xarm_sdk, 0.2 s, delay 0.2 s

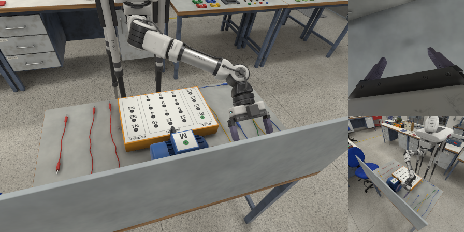R 993 251 211, 84 2 -55, -2 100 0, 110. Base. Camera 1288 -129 746, -64 21 -74, 27 96 5
arm.set_servo_cartesian([993.3, 251.0, 210.9, 179.6, 56.9, -179.1])
arm.set_gripper_position(850)
base.move(0.0, 0.0, 0.0)

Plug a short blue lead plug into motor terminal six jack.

arm.set_servo_cartesian([993.1, 250.5, 211.3, 179.5, 57.0, -179.2])
base.move(6.3, 61.2, 0.7)
